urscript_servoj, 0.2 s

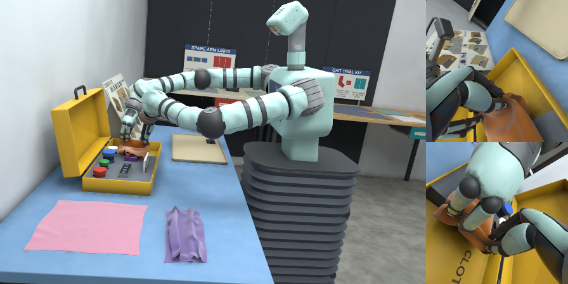R joints 89 29 -81 48 132 -54 -42, 656 -21 89, 16 0 -99, 20 98 3, 0, tips 13 30 105, 19 43 106, 3 42 106. L joints 74 30 -57 75 -119 65 133, 582 -18 88, 16 1 -99, -20 98 -2, 0, tips 12 -32 105, 18 -43 106, 3 -42 105. Torso joints 225. Base. Camera 453 1308 488, -9 -96 -28, -99 7 11
servoj([1.5527, 0.5016, -1.4067, 0.8460, 2.2966, -0.9399, -0.7385]) # right
rq_move(255) # right
set_thumb([0.013, 0.030, 0.105]) # right
set_index([0.019, 0.043, 0.106]) # right
set_middle([0.003, 0.042, 0.106]) # right
servoj([1.2957, 0.5214, -1.0011, 1.3048, -2.0750, 1.1328, 2.3207]) # left
rq_move(255) # left
set_thumb([0.012, -0.032, 0.105]) # left
set_index([0.018, -0.043, 0.106]) # left
set_middle([0.003, -0.042, 0.105]) # left
set_torso([0.225])
set_base([0.000, 0.000, 0.0000])

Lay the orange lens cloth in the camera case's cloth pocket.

servoj([1.5261, 0.5230, -1.3878, 0.8447, 2.3048, -0.9581, -0.7658]) # right
set_thumb([0.014, 0.048, 0.099]) # right
set_index([0.017, 0.033, 0.102]) # right
set_middle([0.004, 0.036, 0.103]) # right
servoj([1.3028, 0.4708, -1.0116, 1.2565, -2.0859, 1.1178, 2.3281]) # left
set_thumb([0.015, -0.051, 0.099]) # left
set_index([0.017, -0.032, 0.101]) # left
set_middle([0.004, -0.038, 0.103]) # left
set_base([0.000, 0.000, 0.0001])
